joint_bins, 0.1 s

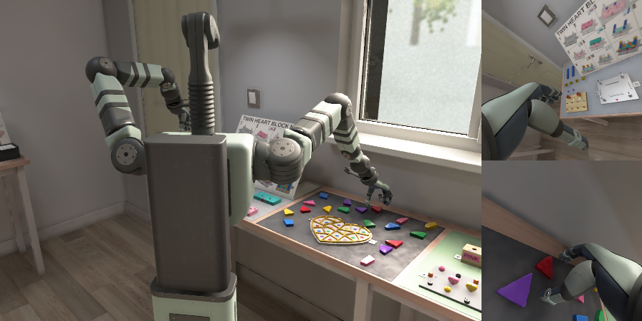R joints 121 30 -13 84 22 1 25, 501 -556 40, 0 -1 -100, 43 -90 1, 66, tips 12 0 104, 20 79 105, 5 79 105, -8 34 56. L joints 155 31 39 108 50 -13 -20, 524 202 307, 0 0 -100, -100 0 0, 81, tips 13 10 103, 18 -89 104, 3 -89 105, -11 -90 102. Torso joints 690. Base. Camera -914 -262 661, 94 16 -31, 16 -99 -2

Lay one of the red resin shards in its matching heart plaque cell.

125 129 127 123 119 127 118 209 128 128 128 128 128 128 128 128 128 128 128 128 128 128 128 128 128 128 128 255 128 128 128 128 128 128 128 128 128 128 128 128 128 128 128 128
